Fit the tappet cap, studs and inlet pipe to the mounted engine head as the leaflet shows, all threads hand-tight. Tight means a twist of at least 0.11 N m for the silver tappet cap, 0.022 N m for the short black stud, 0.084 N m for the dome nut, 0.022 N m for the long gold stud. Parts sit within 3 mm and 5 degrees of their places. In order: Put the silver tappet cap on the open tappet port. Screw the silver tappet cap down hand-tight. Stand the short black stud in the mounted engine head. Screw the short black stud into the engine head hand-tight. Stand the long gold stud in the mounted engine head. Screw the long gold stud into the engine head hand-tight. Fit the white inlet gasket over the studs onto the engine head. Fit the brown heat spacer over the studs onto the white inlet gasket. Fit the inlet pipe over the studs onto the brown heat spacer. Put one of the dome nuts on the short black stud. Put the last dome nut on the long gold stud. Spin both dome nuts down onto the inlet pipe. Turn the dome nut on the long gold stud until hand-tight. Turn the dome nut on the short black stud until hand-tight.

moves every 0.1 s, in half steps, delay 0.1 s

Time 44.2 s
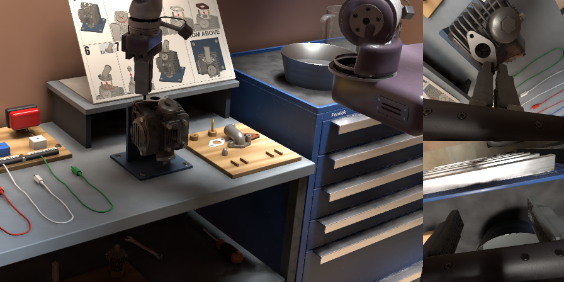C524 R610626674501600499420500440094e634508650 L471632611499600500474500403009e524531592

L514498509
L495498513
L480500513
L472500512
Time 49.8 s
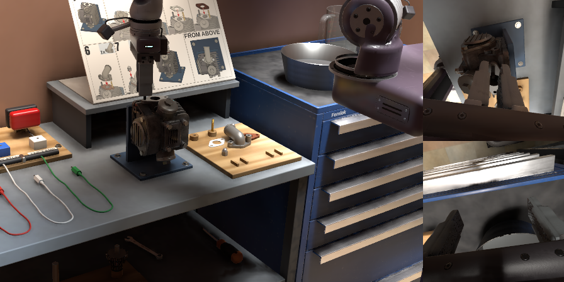C524 R610626674501600499420500440094e634508650 L470632612500600500474500596016e522532593

L513464511500486500500
L525468527500470500500
L542480550500446500500
L558496567500424500500
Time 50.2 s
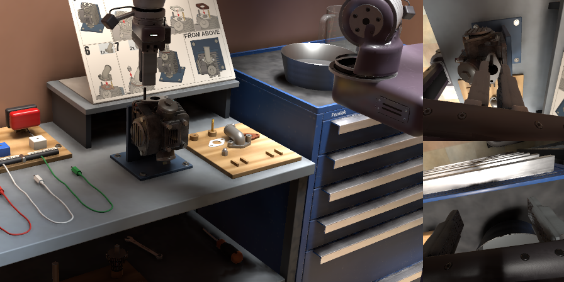C524 R610626674501600499420500440094e634508650 L473626616500600500460500591016e526528595

L564508576498406500500
L562516574498398500500
L559522571500394502500
L556526565500392502503
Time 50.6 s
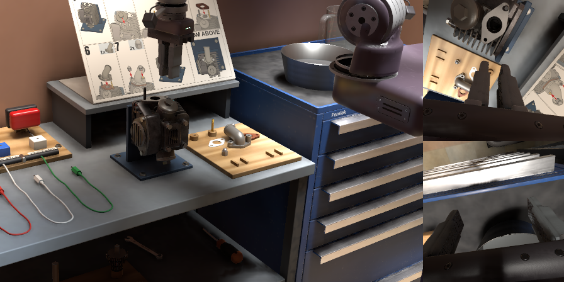C524 R610626674501600499420500440094e634508650 L486628631500600499411500546016e532527603

L555530562502392500500
L553536562502390500500
L550540561500394500500
L550546559500394500500
